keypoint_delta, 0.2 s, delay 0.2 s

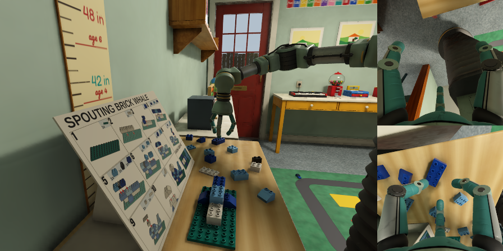R 147 275 866, -2 100 3, 65 3 -76, 54, tips 0 -35 147, 30 17 146, -30 17 146. L 328 9 243, 0 100 0, -11 0 99, 142, tips 0 82 147, 71 -41 147, -71 -41 147. Base. Camera 334, 0 27 96, 100 0 0

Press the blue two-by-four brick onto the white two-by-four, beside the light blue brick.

R505509524491499501504501501t500500500i500500500m500500500 L500500500 B500500500
